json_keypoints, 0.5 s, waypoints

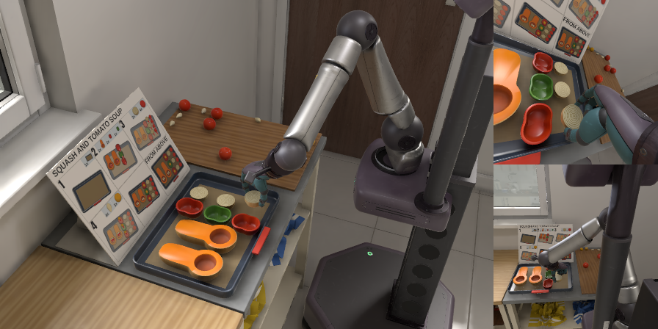R 397 289 75, 0 0 -100, 86 -51 0, 30, tips 15 15 124, 15 76 125, 6 44 66, -10 41 59, -22 41 54. Base. Camera 33 1331 1080, 27 -73 -63, -93 -36 1
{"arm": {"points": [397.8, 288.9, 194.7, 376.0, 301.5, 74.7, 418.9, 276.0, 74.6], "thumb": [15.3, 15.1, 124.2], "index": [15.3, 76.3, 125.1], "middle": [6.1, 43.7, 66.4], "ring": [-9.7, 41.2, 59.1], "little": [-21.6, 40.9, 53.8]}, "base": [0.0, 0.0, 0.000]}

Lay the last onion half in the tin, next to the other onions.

{"arm": {"points": [397.0, 289.0, 170.8, 381.6, 297.8, 50.8, 411.6, 279.9, 50.7], "thumb": [15.7, 20.4, 123.6], "index": [15.7, 70.7, 124.5], "middle": [6.1, 43.8, 66.3], "ring": [-9.8, 41.3, 58.8], "little": [-21.3, 40.9, 53.9]}, "base": [0.0, -0.2, 0.000]}
